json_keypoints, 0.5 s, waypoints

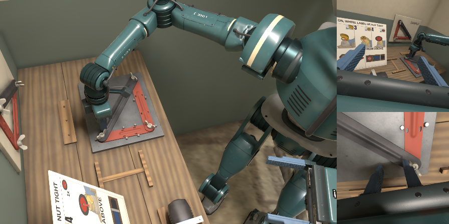R 387 -532 869, 0 0 -100, 45 89 0, 40. L 400 -18 1139, 44 -89 -9, -90 -44 4, 110. Base. Camera 738 -83 1679, -52 -30 -80, -60 79 9
{"right": {"points": [386.5, -531.8, 988.7, 373.1, -559.2, 868.7, 400.6, -505.4, 868.6]}, "left": {"points": [347.7, 89.9, 1149.9, 341.8, -46.2, 1141.1, 458.3, 11.1, 1136.2]}, "base": [0.0, 0.0, 0.000]}

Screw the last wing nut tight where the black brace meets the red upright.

{"right": {"points": [413.0, -503.6, 988.7, 404.9, -532.8, 868.8, 421.7, -474.7, 868.7]}, "left": {"points": [347.6, 89.9, 1149.9, 341.7, -46.1, 1141.1, 458.3, 11.3, 1136.2]}, "base": [0.0, 0.1, 0.000]}
